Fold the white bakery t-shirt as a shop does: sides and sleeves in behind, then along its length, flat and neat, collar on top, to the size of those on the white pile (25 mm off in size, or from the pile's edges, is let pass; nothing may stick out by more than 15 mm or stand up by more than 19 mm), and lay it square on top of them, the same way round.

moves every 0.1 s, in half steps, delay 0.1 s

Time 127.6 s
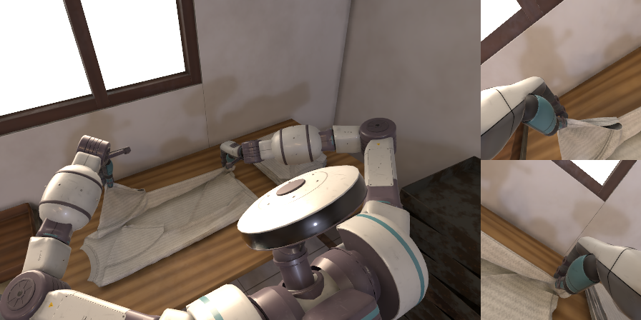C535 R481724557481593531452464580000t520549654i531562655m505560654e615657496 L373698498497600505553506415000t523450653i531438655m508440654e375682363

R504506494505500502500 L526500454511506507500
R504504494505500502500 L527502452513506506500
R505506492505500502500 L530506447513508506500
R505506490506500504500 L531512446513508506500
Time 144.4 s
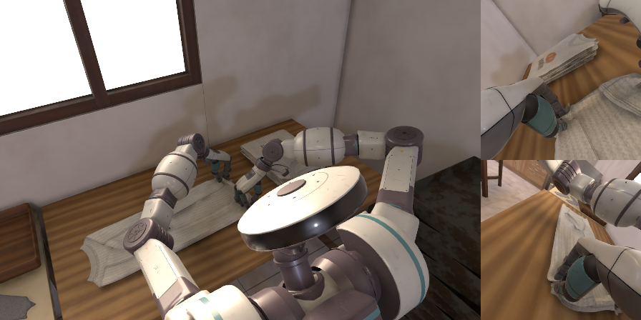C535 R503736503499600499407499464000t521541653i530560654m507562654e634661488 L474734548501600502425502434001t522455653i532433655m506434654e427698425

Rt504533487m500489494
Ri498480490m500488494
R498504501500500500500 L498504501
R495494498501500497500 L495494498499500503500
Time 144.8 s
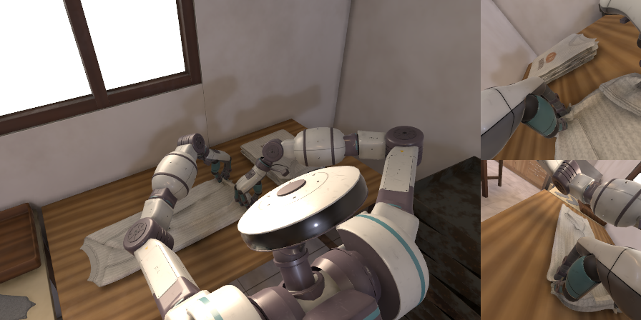C535 R503736503499600500407499464000t521541653i530559654m504561654e634661488 L474734548501600501425502434001t522455653i532433655m506434654e427698426

R492482495502500495500t505534487e491480503 L492482496
R489474493m503490495e491480503 L492474495
R488470491e491482503 L490470491e489482498
R488468491501498497500 L488470491499502498500e488480496
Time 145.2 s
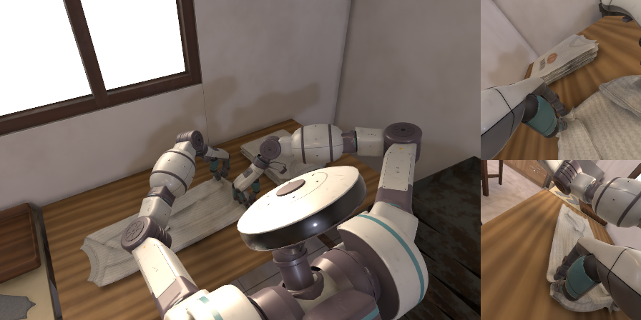C535 R501731501501600501407501464000t521542653i531559654m507560654e632657489 L472730547500600501425501434001t522455653i532433655m506434654e425696425

R487466492 L487464492
R485468488501500497500 L485470488
R483464489 L483464489
R480462486501500497500 L483462487501502497500
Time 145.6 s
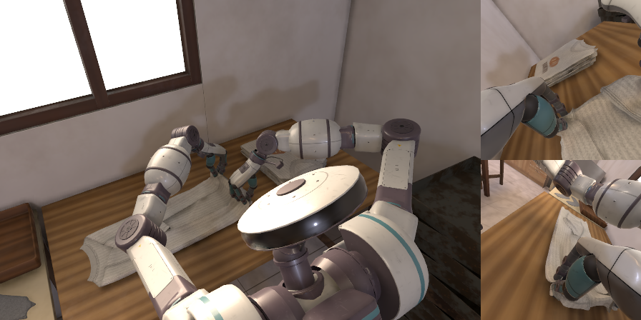C535 R498723499503600502407503463000t521542653i531559654m508560654e629654490 L469722545501600501425502434001t522455653i532433655m506434654e422692424

R479462484e481474505 L480460486e490496495
R477460483501500497500 L477460485e481484488
R476460481501500497500 L475462484e476476485
R474460480501498497500 L472460481501500497500
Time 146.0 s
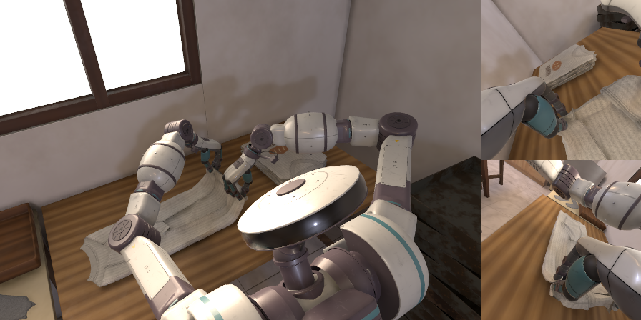C535 R493715496505600503407505463000t521542653i531559654m508560654e625648491 L464713541502600502424503435001t522455653i532433655m506434654e418689421

R471460479501498497500 L471460479
R467460478502500495500 L469458479
R466460476 L467458478499502498500
R465460474501500497500e463468505 L463460475
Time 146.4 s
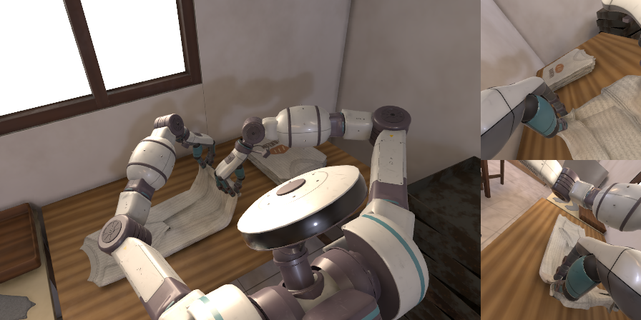C535 R487706491507600504407508463000t521542653i531559654m508560654e618643492 L458704536504600503424505435001t522455653i532433655m506434654e412686418

R463460473501500497500e458460502 L463462473501502497500
R457460471503500497500 L460462472
R456464467503498497500 L455466470
R454466468501498497500 L455464470501502497500e471486472
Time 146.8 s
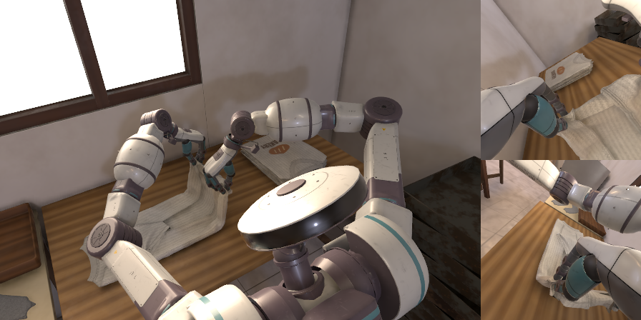C535 R478697484510599506408511462000t521542653i531559654m508560654e608635493 L449696530505600503423506436001t522455653i532433655m506434654e407684413

R452468468501500497500 L454468468e470488470
R451468465503500497500 L452470467e471486472
R450472461503500497500 L451472465499502498500
R448476462501500496500 L447474464501502497500
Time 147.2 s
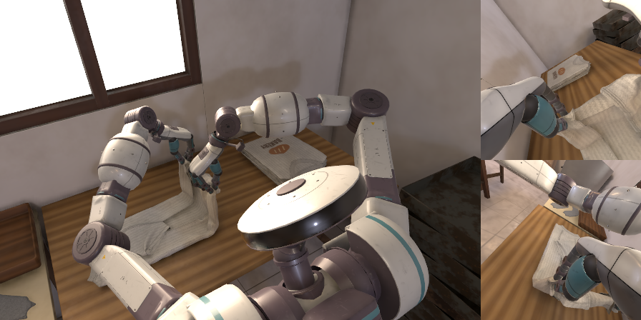C535 R469691478512599508408514462000t521542653i531559654m508560654e599630493 L440690524506600504423507437001t522455653i532433655m506434654e401682408

R446480462501500496500e436492504 L447480464
R443482461503498497500e433494503 L446484462499500498500
R454488468e447494500 L455488470499502498500
R477494485502500499500 L477494485
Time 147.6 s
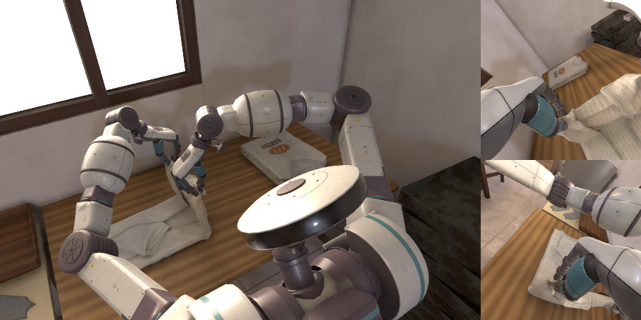C535 R456687469515598509409517462000t521542653i531559654m508560654e582626494 L427685515508600505422510438001t522455653i532433655m506434654e394681399

L497498497500500500500
hold
hold
R499500498
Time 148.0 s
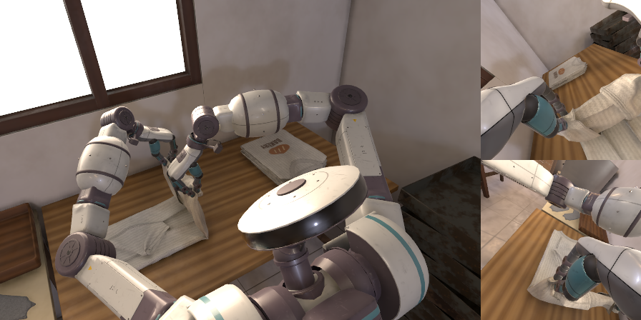C535 R456687469515598509409517462000t521542653i531559654m508560654e582626494 L427685515508600505422509438001t522455653i532433655m506434654e394682399

hold
R497500497 L497500499
hold
hold
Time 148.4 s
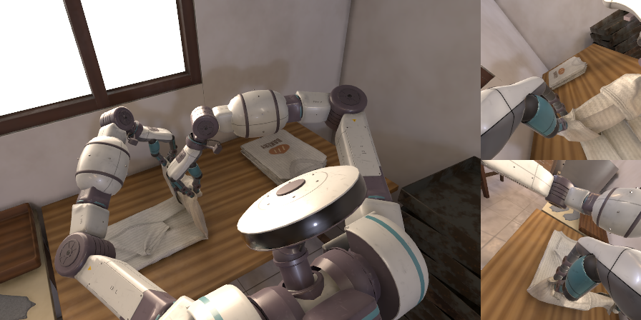C535 R455687468515598509409517462000t521542653i531559654m508560654e581626494 L427685515508600505422510438001t522455653i532433655m506434654e394682399

hold
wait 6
R477496483501500497500 L475498484
R451494465 L452494467501502497500
R437496455502500495500e429476487 L437496457
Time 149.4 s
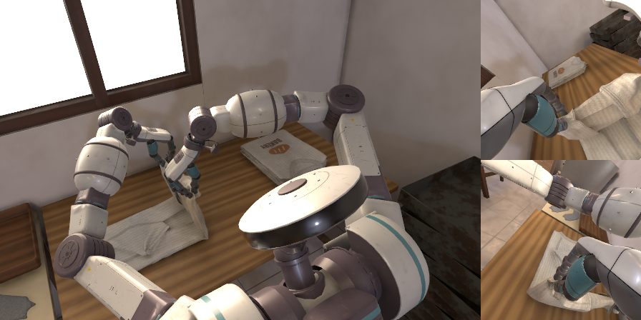C535 R451686465516598510409518462000t521542653i531559654m508560654e575625493 L422684511508600506422510438001t522455653i532433655m506434654e392682396

R439500456502500495500e431476485 L438500459501500497500
R444504458503500497500e431484485 L443502461501502497500
R446506462503498497500e433488484 L448508462
R446510462e432490482 L448512463
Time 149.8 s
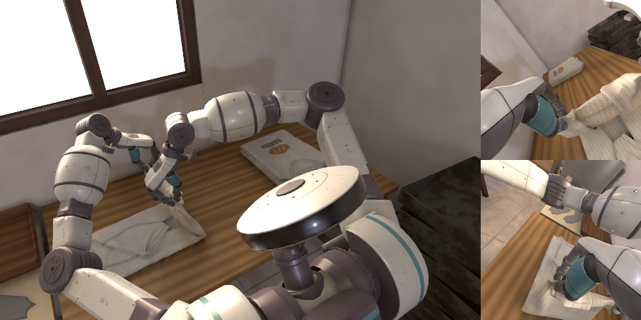C535 R438687456519597512410522462000t521542653i531559654m508560654e559621489 L410685502510599507422512439001t522455653i532433655m506434654e387684387

R445514460501500497500e436494483 L446514462501500497500
R448518462503500497500e436496481 L447518464
R448522463503500497500e437496478 L449522465501502497500
R451524465e439500479 L452524467
